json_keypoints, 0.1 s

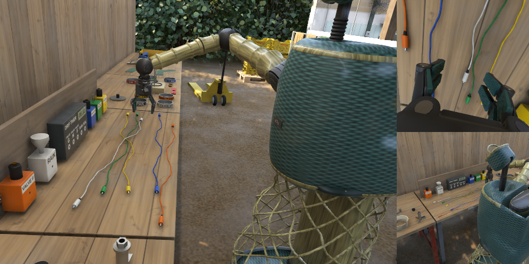R 632 -655 78, -1 -6 -100, 98 -20 1, 84. Base. Camera 705 879 575, -23 -90 -37, -97 21 9
{"arm": {"points": [632.4, -648.0, 197.3, 580.8, -644.5, 77.2, 682.7, -665.1, 77.9]}, "base": [0.0, 0.0, 0.000]}

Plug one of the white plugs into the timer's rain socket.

{"arm": {"points": [632.2, -648.7, 189.4, 580.7, -645.8, 69.1, 683.2, -666.0, 70.1]}}
